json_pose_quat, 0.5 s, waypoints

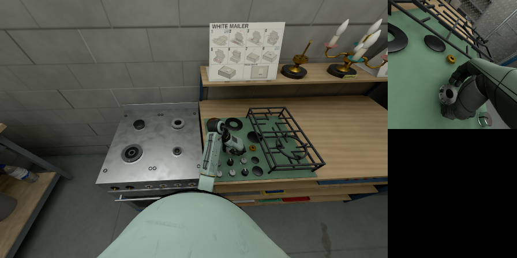R 548 -243 896, -1 0 -100, -14 -99 0, 62, tips 20 16 148, 31 97 150, 8 98 149, -13 49 80. Base. Head -1 50. Camera 107 -1 1641, 64 -1 -77, -2 -100 0
{"arm": {"position": [0.548, -0.243, 0.896], "rotation": [0.000, -0.998, 0.068, 0.005], "gripper": 0.062, "thumb": [0.020, 0.016, 0.148], "index": [0.031, 0.097, 0.150], "middle": [0.008, 0.098, 0.149], "ring": [-0.013, 0.049, 0.080]}, "base": [0.000, 0.000, 0.000], "head": [-0.019, 0.874]}

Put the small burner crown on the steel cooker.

{"arm": {"position": [0.548, -0.243, 0.891], "rotation": [0.000, -0.997, 0.072, -0.001], "gripper": 0.035, "thumb": [0.021, 0.043, 0.145], "index": [0.030, 0.082, 0.149], "middle": [0.008, 0.085, 0.148], "ring": [-0.013, 0.049, 0.076]}, "base": [0.000, 0.000, -0.001]}
